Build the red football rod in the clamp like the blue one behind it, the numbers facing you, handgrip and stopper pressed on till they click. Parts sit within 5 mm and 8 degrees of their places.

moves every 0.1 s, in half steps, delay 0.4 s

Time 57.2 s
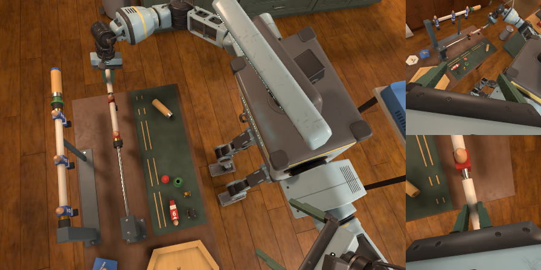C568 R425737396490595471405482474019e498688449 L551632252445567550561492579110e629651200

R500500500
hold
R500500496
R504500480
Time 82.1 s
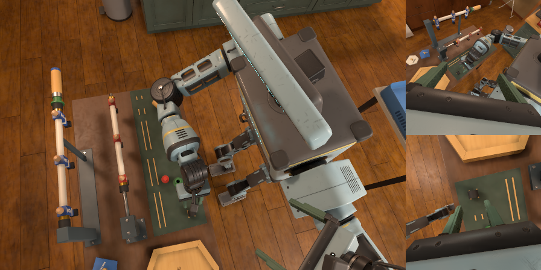C568 R517747274504594465404494474047e488702366 L551632252445567550561492579110e629651200

hold
hold
R500518494
R502536488
R502540486
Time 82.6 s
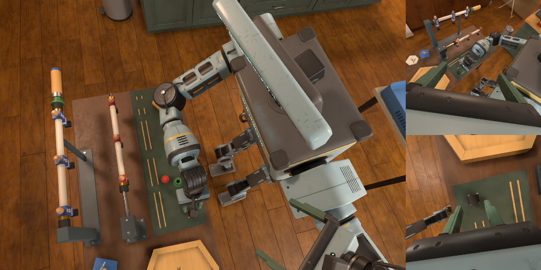C568 R517754271504594465404494474047e491705364 L551632252445567550561492579110e629651200

R502536486
R502530488
R500528490
R500518494
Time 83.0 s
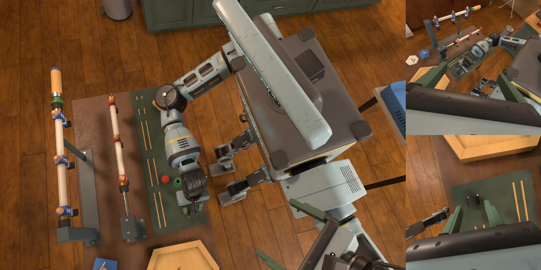C568 R517758269504594465403495474047e492707363 L551632252445567550561492579110e629651200

hold
hold
R500498500500500498480
hold
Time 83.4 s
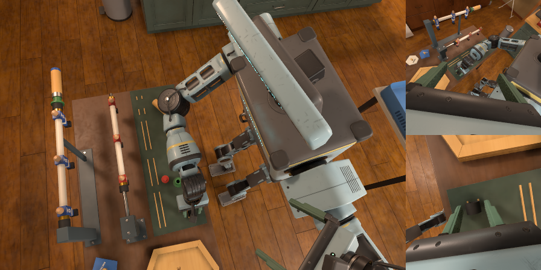C568 R518766267504594465404495474047e495710361 L551632252445567550561492579110e629651200

R500500500500500500500
hold
hold
hold
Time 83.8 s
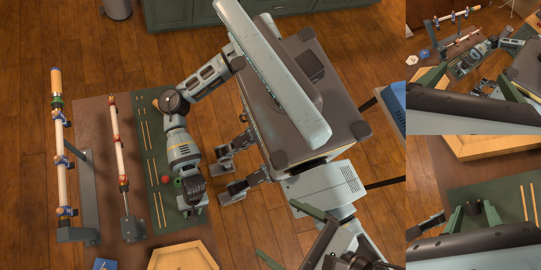C568 R518766266505594465403495474038e495710361 L551632252445567550561492579110e629651200

R500472502
R496444508
R479434532
R465442559500500502500
R454450577
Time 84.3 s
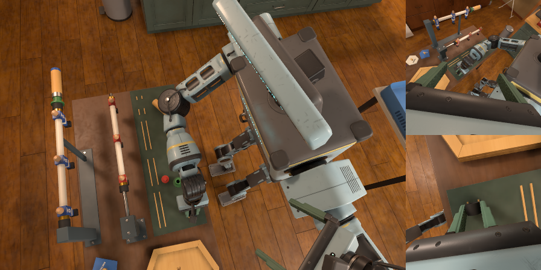C568 R518766266504594465404495474030e495710361 L551632252445567550561492579110e629651200

R450456585500500502500
R448460587500500502500
R448458587e470468591
R448460587500500502500
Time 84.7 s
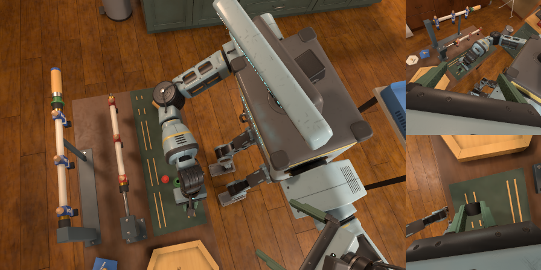C568 R514753273504594465404494474030e489704367 L551632251445566550561492579110e629651200

R448460587
R450460587500500502500
R448458587
R448460587500500502500
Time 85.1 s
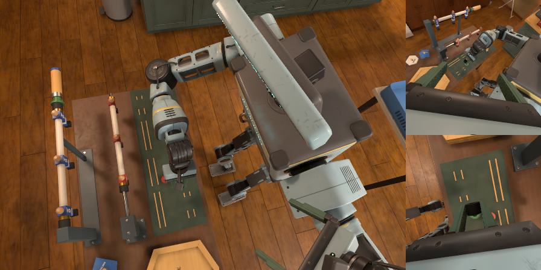C568 R502744292502593464404492474030e482699386 L551632252445566550561492579110e629651200

R448460587
R448460587500500502500
R448460587500500502500
R450460587500500502500e528466581
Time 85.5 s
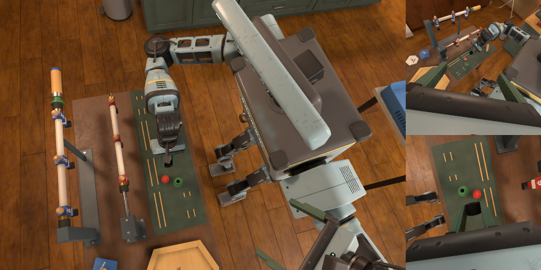C568 R491735311500593464404490475030e480693407 L551632252445566550561492579110e629651200

R448460587500500502500e532466577
R446464587500500504500e536472573
R446472589
R442480589500500502500
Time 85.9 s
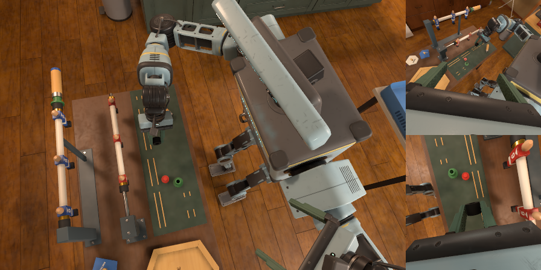C568 R479726330499593464404489475030e484687427 L551632252445566550561492579110e629651200

R438490589500500504500
R436504587
R436518585500500502500
R434532578500500504500
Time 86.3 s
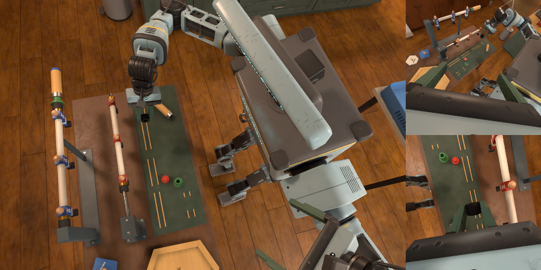C568 R469719347497593464404487474030e492680443 L551632252445567550561492579110e629651200

R434544574
R434554570500500504500
R436558565
R439556555
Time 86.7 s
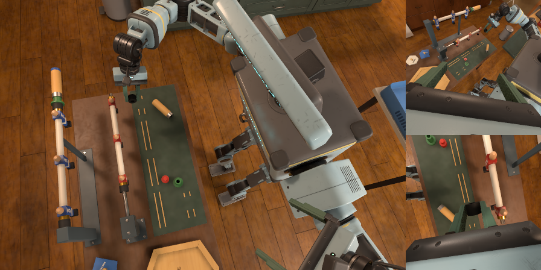C568 R454719368495593463405485474030e499679452 L551632252445567550561492579110e629651200

R441548539500500504500e488510486
R450532509e479506477
R460514485
R480506484
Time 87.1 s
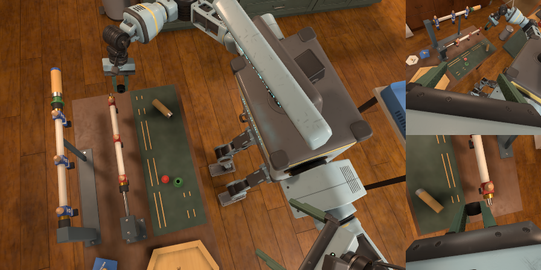C568 R439730384493593463405483474030e502682455 L551632252445567550561492579110e629651200

R492500494
R500500500
hold
hold
